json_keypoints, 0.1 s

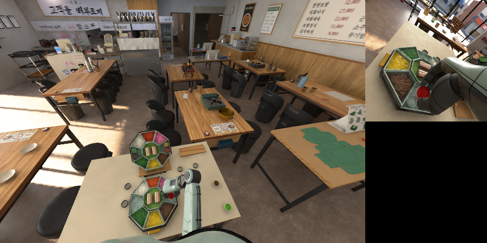R 283 288 911, 0 0 -100, -53 85 0, 30, tips 20 32 149, 31 81 150, 8 82 150, -14 52 67. Base. Head 38 40. Camera 97 52 1764, 60 47 -64, 61 -79 0
{"arm": {"points": [282.9, 288.4, 1031.1, 296.4, 266.4, 911.2, 269.7, 309.2, 911.0], "thumb": [20.1, 31.9, 149.0], "index": [30.8, 81.1, 150.4], "middle": [8.5, 81.7, 149.8], "ring": [-13.6, 51.9, 67.2]}, "base": [0.0, 0.0, 0.000], "head": [0.662, 0.698]}

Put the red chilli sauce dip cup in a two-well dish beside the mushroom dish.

{"arm": {"points": [282.9, 288.4, 1031.2, 292.5, 272.7, 911.3, 273.6, 302.9, 911.2], "thumb": [21.1, 39.6, 147.6], "index": [30.2, 77.8, 149.3], "middle": [8.3, 78.9, 148.7], "ring": [-13.6, 51.6, 67.2]}, "base": [0.3, 0.0, 0.000]}
